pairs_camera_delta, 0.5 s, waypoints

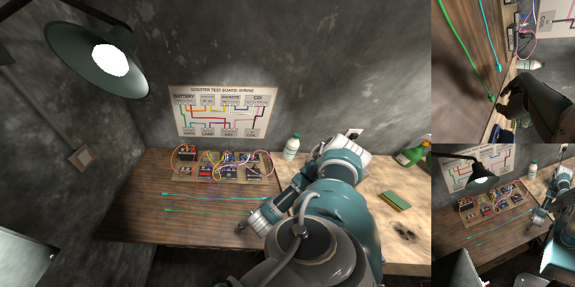R 288 320 664, 72 55 43, 6 -66 75, 7, tips 15 31 124, 15 63 126, 6 43 74, -10 40 66, -21 40 59. Base. Camera 718, 0 -75 -66

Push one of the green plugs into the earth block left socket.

position x=+0 y=+10 z=+11 rotation rx=+0.4 ry=+0.0 rz=+0.0 grip=+1 thumb thumb_x=+0 thumb_y=-1 thumb_z=+0 index index_x=+0 index_y=+0 index_z=+0 middle middle_x=+0 middle_y=+0 middle_z=+0 ring ring_x=+0 ring_y=+0 ring_z=+0 little little_x=-1 little_y=+0 little_z=+0 | base forward=+0 left=+0 turn_left=+0.0
